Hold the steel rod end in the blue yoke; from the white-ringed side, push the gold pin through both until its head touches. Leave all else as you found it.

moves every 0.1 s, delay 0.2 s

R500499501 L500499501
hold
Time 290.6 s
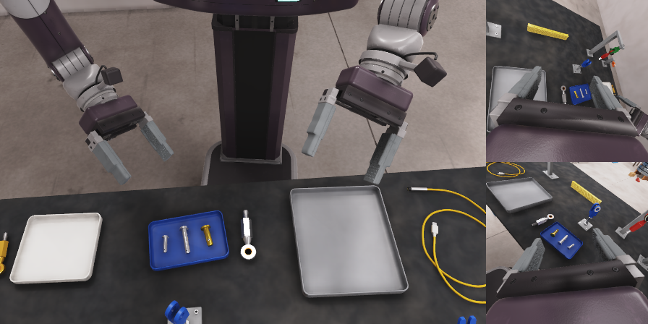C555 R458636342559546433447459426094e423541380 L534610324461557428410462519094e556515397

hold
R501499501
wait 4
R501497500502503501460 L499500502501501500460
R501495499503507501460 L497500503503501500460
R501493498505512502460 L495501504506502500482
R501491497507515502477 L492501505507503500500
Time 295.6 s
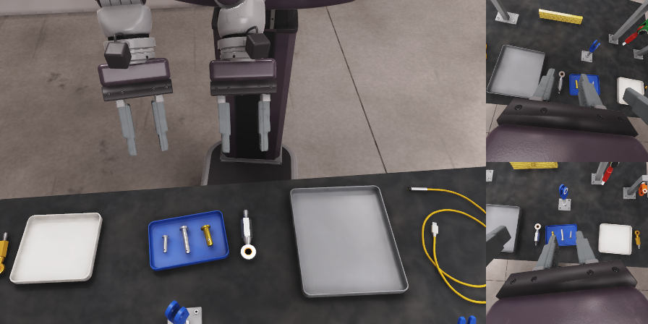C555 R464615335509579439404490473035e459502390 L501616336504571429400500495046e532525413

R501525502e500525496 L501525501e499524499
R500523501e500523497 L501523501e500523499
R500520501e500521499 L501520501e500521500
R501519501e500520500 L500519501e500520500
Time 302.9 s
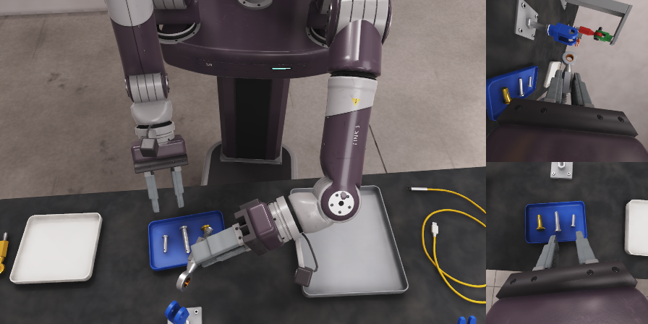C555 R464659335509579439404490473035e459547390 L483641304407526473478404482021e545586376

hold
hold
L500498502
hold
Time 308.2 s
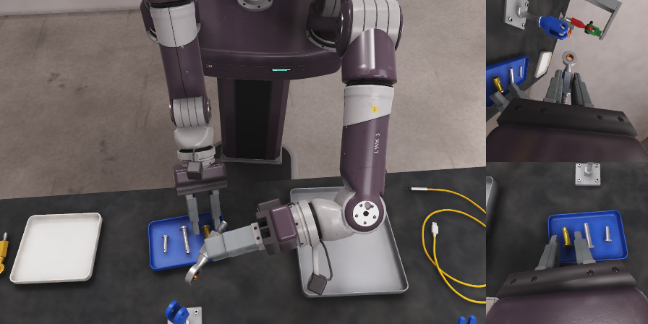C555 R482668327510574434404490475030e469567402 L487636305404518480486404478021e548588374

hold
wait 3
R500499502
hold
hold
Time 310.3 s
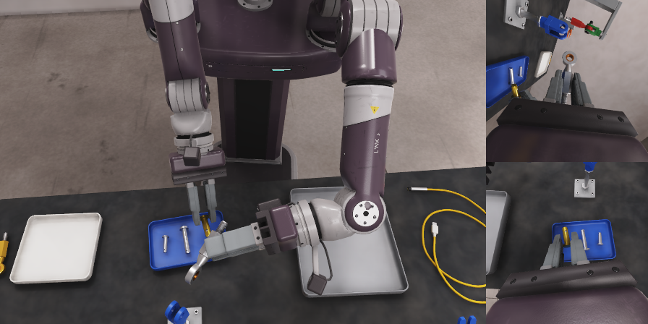C555 R482657327510574433404490475019e467559407 L487636305404518480486404478021e548588374

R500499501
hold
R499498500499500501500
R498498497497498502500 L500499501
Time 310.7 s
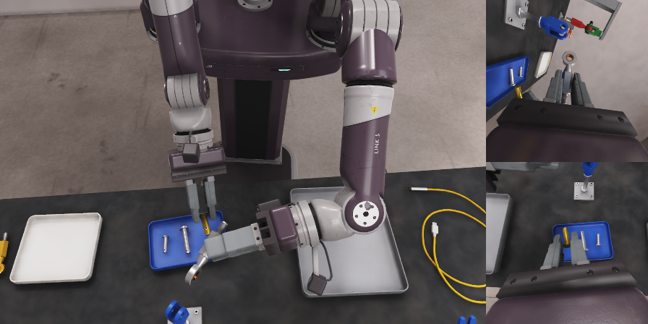C555 R482655327510574434404490475019e467558408 L487636304404518480486404478021e548588374

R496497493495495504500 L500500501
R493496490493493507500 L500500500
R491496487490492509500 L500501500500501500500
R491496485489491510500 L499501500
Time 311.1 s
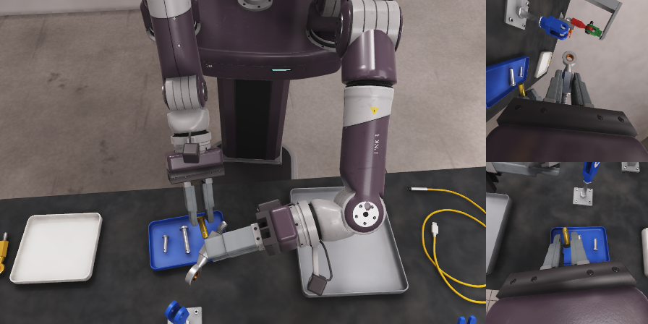C555 R481655325509571430406484471019e467559407 L487637304404518480486404477021e548589374

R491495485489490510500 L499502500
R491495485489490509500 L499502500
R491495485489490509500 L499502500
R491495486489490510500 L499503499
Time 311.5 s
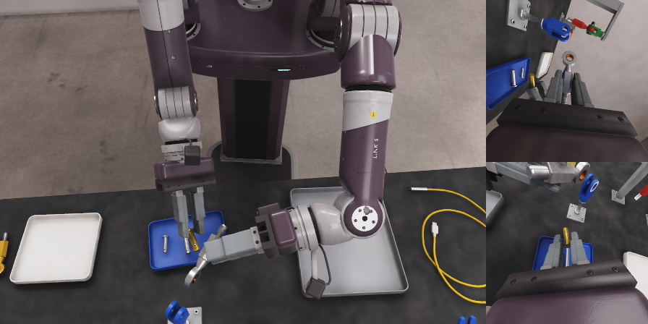C555 R477653317510561421415465462019e465562405 L487638304404519481486404477021e548590373

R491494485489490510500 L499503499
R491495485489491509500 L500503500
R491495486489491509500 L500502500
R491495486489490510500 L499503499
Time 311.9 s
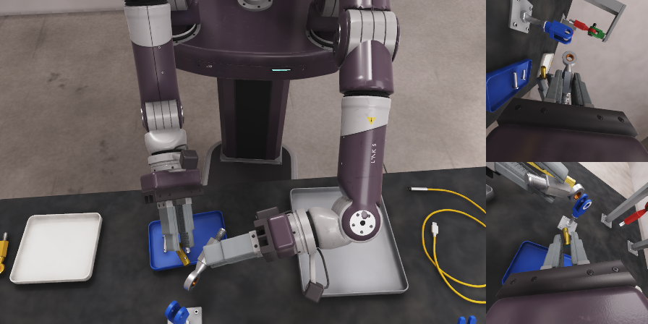C555 R473651310515549414428446457019e462566401 L486640303404519481486404477021e548592373

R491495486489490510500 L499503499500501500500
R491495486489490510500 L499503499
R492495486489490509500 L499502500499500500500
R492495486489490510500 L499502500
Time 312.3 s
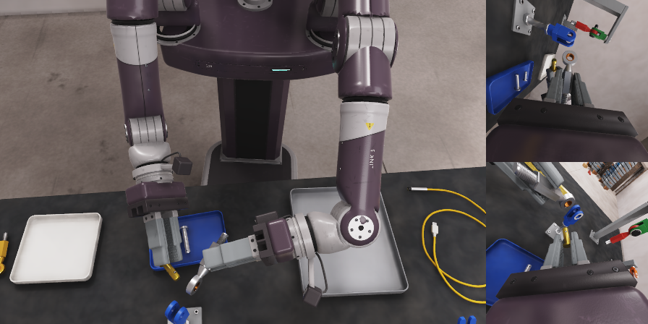C555 R469650303522538410444429457019e458571397 L486641302404519481486404477021e548594371

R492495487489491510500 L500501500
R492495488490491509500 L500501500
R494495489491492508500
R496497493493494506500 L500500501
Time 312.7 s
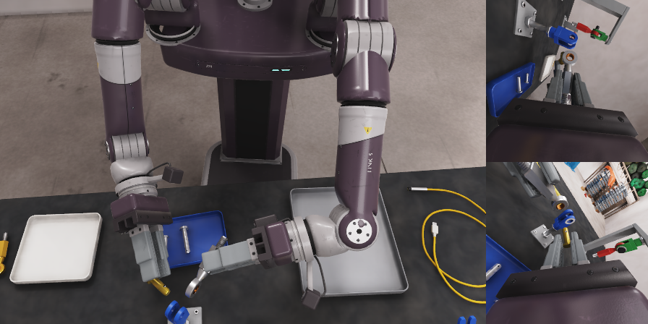C555 R465648297530527409462415463019e453577392 L486643302404519481486403478021e547595371

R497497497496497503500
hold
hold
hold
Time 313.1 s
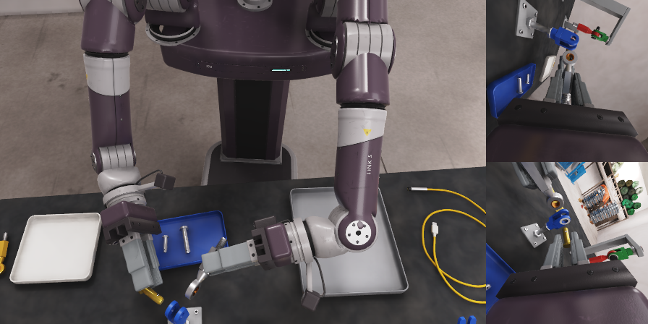C555 R463647294535522409471410467019e450581390 L486644301404519481486403478021e547596371

hold
R502498499500499500500 L497499500
R505497497499498500500 L494499499
R506497497499497500500 L494500498
R505497497 L497500498
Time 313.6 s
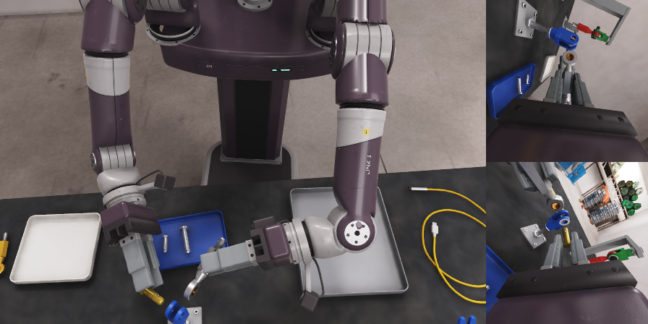C555 R464647293536522409472410467019e450581389 L485644301404519481485403478021e547596371

R503498499 L500499499
L501498500500499500500
hold
L500498502500500500500
